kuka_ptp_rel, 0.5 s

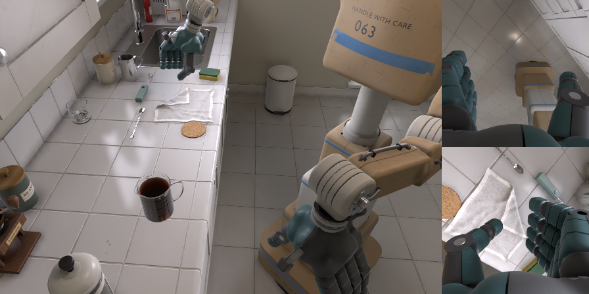R joints -24 88 107 59 -56 115, 378 -641 180, 29 -27 -92, -9 -96 25, 44, tips 0 -37 180, 43 33 183, 14 33 183, -14 33 183, -43 33 183. L joints 51 14 59 16 -108 98, 652 242 181, 0 0 -100, 0 -100 0, 156, tips 0 97 180, 43 -93 183, 14 -93 183, -14 -93 183, -43 -93 183. Torso joints 742. Camera 999 372 817, -48 -57 -67, -76 65 0

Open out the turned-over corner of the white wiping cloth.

R: PTP_REL {A1 8.16, A2 -10.30, A3 -9.88, A4 4.71, A5 -14.42, A6 -22.15}
R: GRIP(44.3)
L: PTP_REL {A1 -0.03, A2 0.08, A3 0.01, A4 0.08, A5 0.02, A6 -0.04}
